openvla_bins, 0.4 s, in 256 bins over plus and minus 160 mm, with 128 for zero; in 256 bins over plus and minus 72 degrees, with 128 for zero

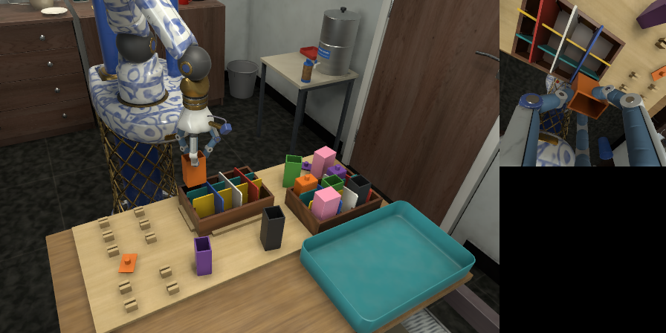R -139 -27 969, -7 80 59, -88 24 -42, 33, tips 0 -23 145, 22 11 146, -22 12 145. Base. Camera 758, 6 -79 -61

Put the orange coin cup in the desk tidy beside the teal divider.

128 134 132 128 128 128 32 128 128 129 127 129 128 128 128 128 128 128 128
